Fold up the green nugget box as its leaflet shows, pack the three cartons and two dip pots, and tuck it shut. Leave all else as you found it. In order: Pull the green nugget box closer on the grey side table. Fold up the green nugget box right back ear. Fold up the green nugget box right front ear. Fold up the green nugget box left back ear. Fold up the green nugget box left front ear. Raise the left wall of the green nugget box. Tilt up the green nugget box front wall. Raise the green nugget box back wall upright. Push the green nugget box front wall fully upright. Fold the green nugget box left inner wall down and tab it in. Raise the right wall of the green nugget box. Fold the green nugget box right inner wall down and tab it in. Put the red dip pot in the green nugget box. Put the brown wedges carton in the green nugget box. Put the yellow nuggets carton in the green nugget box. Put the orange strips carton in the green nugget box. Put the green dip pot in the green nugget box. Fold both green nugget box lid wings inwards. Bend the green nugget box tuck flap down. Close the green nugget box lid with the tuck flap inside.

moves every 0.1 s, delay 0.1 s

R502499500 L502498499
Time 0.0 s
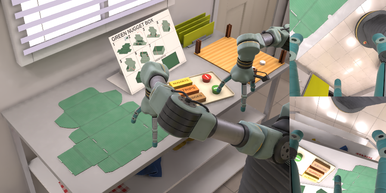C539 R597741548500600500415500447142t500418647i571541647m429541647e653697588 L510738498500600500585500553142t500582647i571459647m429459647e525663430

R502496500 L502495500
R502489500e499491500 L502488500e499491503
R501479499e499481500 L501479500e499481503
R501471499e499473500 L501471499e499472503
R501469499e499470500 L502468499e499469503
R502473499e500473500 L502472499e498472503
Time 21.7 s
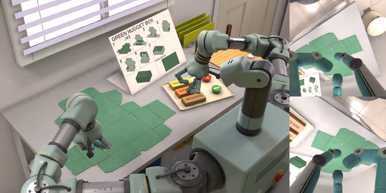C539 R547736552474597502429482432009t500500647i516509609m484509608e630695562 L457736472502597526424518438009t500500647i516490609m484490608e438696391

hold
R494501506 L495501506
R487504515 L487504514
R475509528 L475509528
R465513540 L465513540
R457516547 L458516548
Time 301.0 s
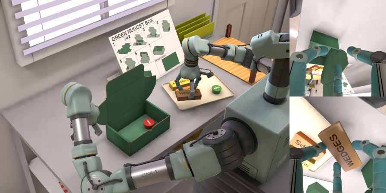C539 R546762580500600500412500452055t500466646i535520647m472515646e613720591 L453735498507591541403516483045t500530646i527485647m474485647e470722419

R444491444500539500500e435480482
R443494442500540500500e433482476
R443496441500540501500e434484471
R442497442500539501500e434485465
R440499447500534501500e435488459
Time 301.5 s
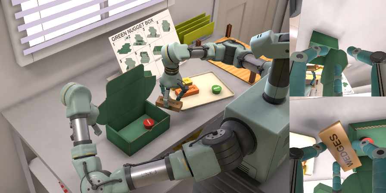C539 R525760560501600500400501498053t500467646i534520647m472513645e588712583 L453735498507591541403516483045t500530646i527485647m474485647e470722419

R439502454500526501500i484489495m510499497e438493454
R446503465500516501500e447500455
R458504476500508501500
R474502487
hold
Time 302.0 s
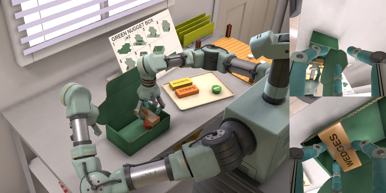C539 R502761544501600500404501527053t500467646i535520647m472513645e568711568 L453736497507591541403516483045t500530646i527485647m474485647e470722419

hold
hold
Rm510500497
hold
R501499500
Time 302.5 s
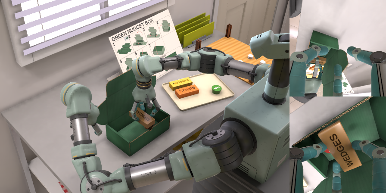C539 R501762544500600500404500527053t500467646i535520647m472513645e568711567 L453735498507591541403516483045t500530646i527485647m474485647e470722419

R500503503
R498510506
R497523507
R497535507
R498543505
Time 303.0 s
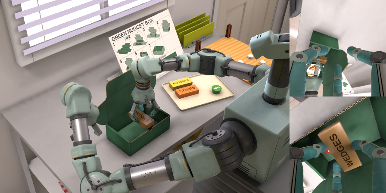C539 R500766546500600500404500526053t500467646i535520647m472513645e568715566 L453735498507591541403516483045t500530646i527485647m474485647e470722419

R500545503i484488495m511501498
R503538503
R507528504
R510516507i483491495m509497497
R512508509t500507498
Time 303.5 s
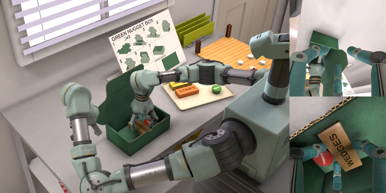C539 R500782547500600500404500526053t500467646i535519647m473514645e569725564 L453735498507591541403516483045t500530646i527485647m474485647e470722419

R510503508t500503499i487494497m504500499
R507502506t500495500i497498499m496506500
Rt500489501i503502500m490509501
R503501503t500488501i504502500m489510501
R503498502t500491501i504502500m490509501
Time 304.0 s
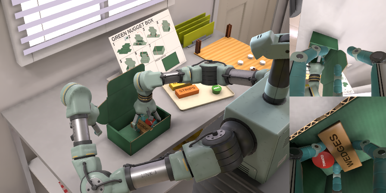C539 R502783550500600500404500526064t500460646i536521647m467518646e572726566 L453735497507591541403516483045t500530646i527485647m474485647e470722419

R502493500t500497500m496503500
R502479499i501500500
R502465499t500501500m501499500
R504451499
R508444499t500499500i501501500m499500500e499466511
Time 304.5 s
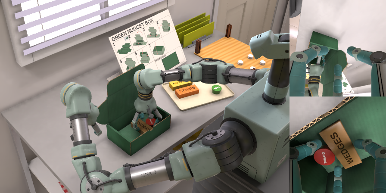C539 R503777550500600500404500527075t500455647i539522647m461523646e571720568 L453735498507591541403516483045t500530646i527485647m474485647e470722419

R522451500
R538463503500499500500
R553479516500498500500
R562490532500497499500
R566496547500496499500e562503540
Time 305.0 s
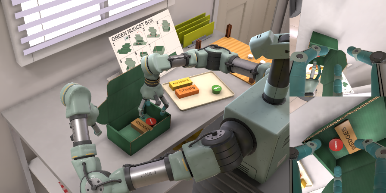C539 R514762552499600501403499525076t500454647i540523646m460523646e582711579 L453735497508591541403516483045t500530646i527485647m474485647e470722419

R567498557499496499500e567506537
R565499561499495499500e569508532
R561500564500496499500e567507526
R551502567500496499500e557508518
R540503572500496500500e546508512
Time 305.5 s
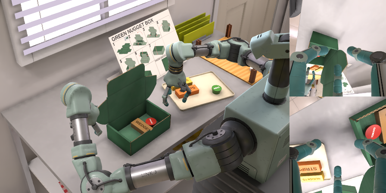C539 R540762577500600500402500519076t500454647i540523646m460523646e608714592 L453735498507591541403516483045t500530646i527485647m474485647e470722419

R529506577500496500500e532513505
R521510580500496500500e519514501
R514516581501496500500
R509521581501496500500
R506523574
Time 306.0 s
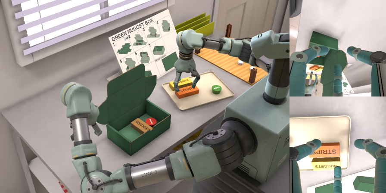C539 R548767608500600499401500514077t500454647i540523646m460523646e617719593 L453735498507591541403516483045t500530646i527485647m474485647e470722419

R504521563501497500500
R503515543
R502508524
hold
hold
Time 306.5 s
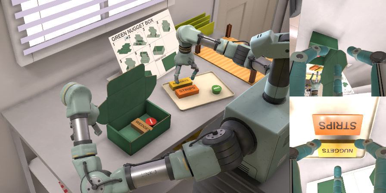C539 R549773625500600499401500511077t500454647i540523646m460523646e611721591 L453735498507591541403516483045t500530646i527485647m474485647e470722419

hold
hold
hold
R500504499
R500511498500501500500
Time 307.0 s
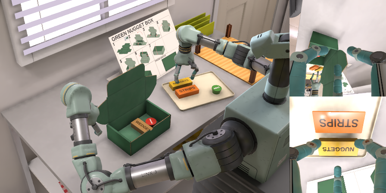C539 R549773625500600500401500511077t500454647i540523646m460523646e611721591 L453735498507591541403516483045t500530646i527485647m474485647e470722419

R500521498
R500527497t500504500i496498500m504498500
R501525498t500512500i490494500m510494500
R501518499t500512500i490494500m510494500
R501510500t500512500i490494500m510494500
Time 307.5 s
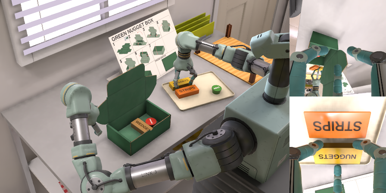C539 R549782625500600500401500512061t500463647i534519647m466520647e610725589 L453735498507591541403516483045t500530646i527485647m474485647e470722419

Rt500501499i498500499m503498499
Rt500505498i494498498m509495497
Rt500509496i488496496m515491495
Rt500510497
R501500500i488497497m515491496
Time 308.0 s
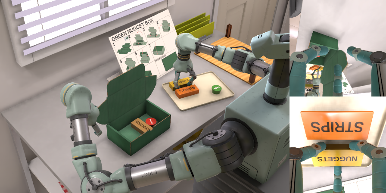C539 R549783625500600500401500512057t500465646i531516645m466519646e610726589 L453735498507591541403516483045t500530646i527485647m474485647e470722419

R501493500m514491496
R501483499i488498498m514491497
R501469494500502500500i488499497
R501457485500505500500
R501457465500511500500
R501463446500518500500i491495497m516491496
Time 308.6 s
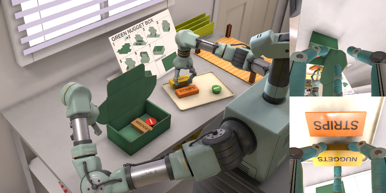C539 R548774623500600500401500515056t500466646i529516645m465520647e612721591 L453735498507591541403516483045t500530646i527485647m474485647e470722419

R500472429500523500500
R499477421499526500500
R495480418499527500500
R490482417499528500500i490499498m514490496
R481485420499528500500e471481497
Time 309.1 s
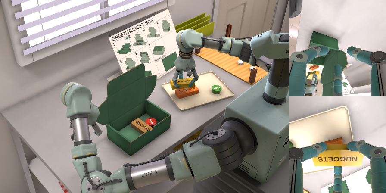C539 R547764596500600501410499544054t500467645i529514645m466520647e616714594 L453735498507591541403516483045t500530646i527485647m474485647e470722419

R471488423499528500500e458482492
R459491429498529500500e442486484
R449494433499529500500e433486477
R442496435499529500500e428486470
R439497436500529500500i490500498e426487463
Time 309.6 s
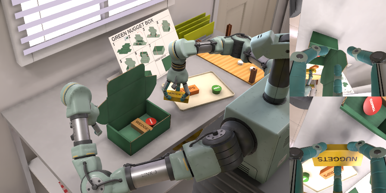C539 R532760568500600500434500575054t500467645i528514645m465520647e596707588 L453735498507591541403516483045t500530646i527485647m474485647e470722419

R439497436500529500500e428489457
R438497436500528501500
R438498437500525501500
R437499441500521501500
R437502450500514501500
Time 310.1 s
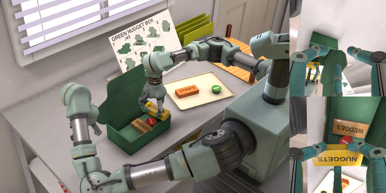C539 R505760541501600500468500595054t500467645i528514645m465520647e569702570 L453735498507591541403516483045t500530646i527485647m474485647e469722419

R440504461500508501500i490500497m514489495
R455504475
R472503485
Ri492497498m516492496
hold
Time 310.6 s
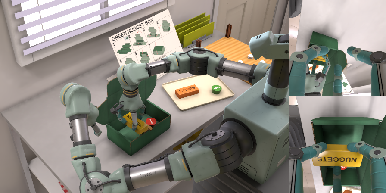C539 R487762530501600500475500597054t500467645i527515645m464519647e555702551 L453736497507591541403516483045t500530646i527485647m474485647e469722420

hold
hold
hold
hold
hold
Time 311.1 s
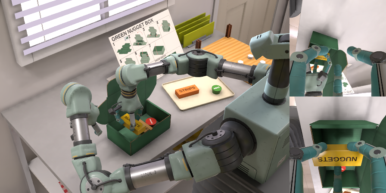C539 R487762530500600500475500597054t500467645i528514645m465520647e555703551 L453735498507591541403516483045t500530646i527485647m474485647e469722419

hold
R503498501
hold
R503498501
hold
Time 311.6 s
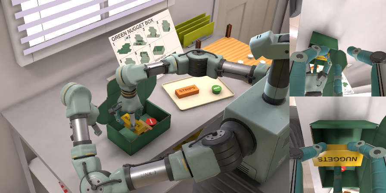C539 R487762530500600500475500597054t500467645i528514645m465520647e555703551 L453735498507591541403516483045t500530646i527485647m474485647e469722419

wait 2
R500503503i490499497m515490495
R499509506
R497523507
R498535507
R499544505
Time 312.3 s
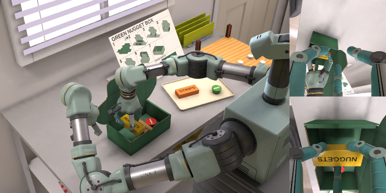C539 R486769533501600500475500597054t500467645i528514645m465520646e554706550 L453735498507591541403516483045t500530646i527485647m474485647e469722419

R501546503
R501539501
R502529500t500505499i493499498m511493497
R502517500t500502499i498500499m504497499
Rt500499500i501500500m499500500
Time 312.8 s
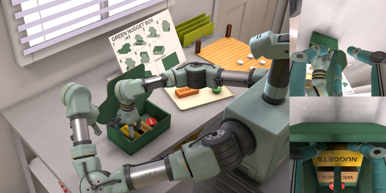C539 R485782533501600500475500597055t500467646i528514645m464520647e555716547 L453735498507591541403516483045t500530646i527485647m474485647e469722419

Rt500498500i502501500m498501500
Rt500497500i503502500m497502500
Rt500496500i503503500m497502500
Rt500491501i508506501m495503500
Rt500492501i507506501m498501500
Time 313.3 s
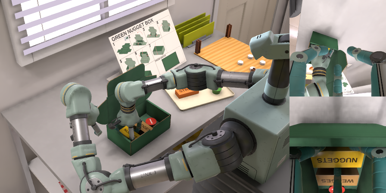C539 R485783533500600500475500597065t500461646i533517645m461522646e555716547 L453735498507591541403516483045t500530646i527485647m474485647e469722420

Rm500501500
Ri503503501
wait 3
R502496499
R502491499
R502477499m501499500
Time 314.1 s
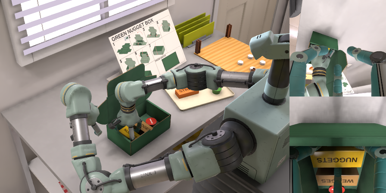C539 R485783533500600500475500597074t500455646i539522647m460523646e555716547 L453735498507591541403516483045t500530646i527485647m474485647e469722420

R503462500
R505449499
R510445499500499500500t500496500i503502500m497501500
R525453500500495500500
R542466505500491500500t500497500e525486541
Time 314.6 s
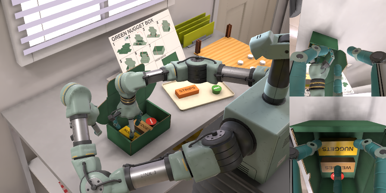C539 R487766533500600501473499596078t500453646i541523647m459523646e556706552 L453735498507591541403516483045t500530646i527485647m474485647e469722419

R557481519500484500500m499501500e539498554
R564491536499478500500e549506559
R567497550499474499500e555509558
R567499559499471499500e562513555
R567499562500470499500e565512550
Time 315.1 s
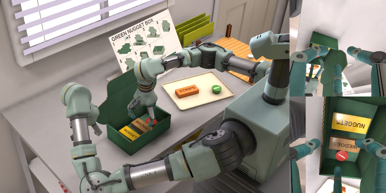C539 R510762546499600500448499585080t500452646i541524647m459524646e575706575 L453735498507591541403516483045t500530646i527485647m474485647e469722419

R567499563500469499500e567514544
R567500564500469499500e571514539
R566500564500469499500e570515532
R564501564500470499500e569515526
R560501564501471500500e564516519
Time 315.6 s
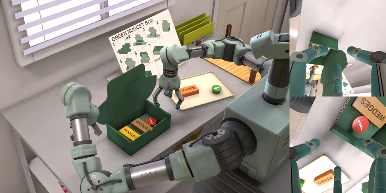C539 R535762571500600500418500557080t500452646i541524647m459524646e603712590 L453735498507591541403516483045t500530646i527485647m474485647e470722419

R553505565501471500500
R546510567501472500500
R537518570500474499500
R529524570500476499500
R520525561500481500500
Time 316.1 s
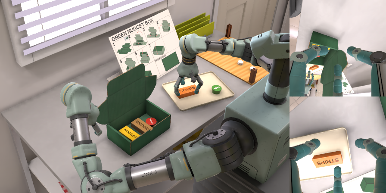C539 R553766597500600500403500524080t500452646i541524647m459524646e622719594 L453735498507591541403516483045t500530646i527485647m474485647e470722419

R514522547501486500500
R509514529
R505507514501496500500
R502501505
hold
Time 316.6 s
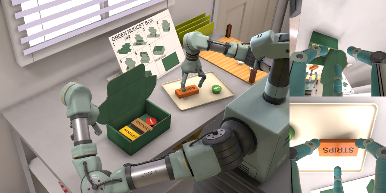C539 R556773609500600500401500512080t500452646i541524647m459524646e624723593 L453735498507591541403516483045t500530646i527485647m474485647e470722419

hold
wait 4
R500499498
hold
hold
hold
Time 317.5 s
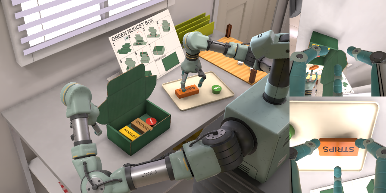C539 R556773609500600500401500511080t500452646i541524647m459524646e624723593 L453735498507591541403516483045t500530646i527485647m474485647e470722419

hold
R501504499e496508497
R501511498
R500521497500501500500
R500527497t500504500i496498500m504498500
R500525499t500512500i489494500m510494500
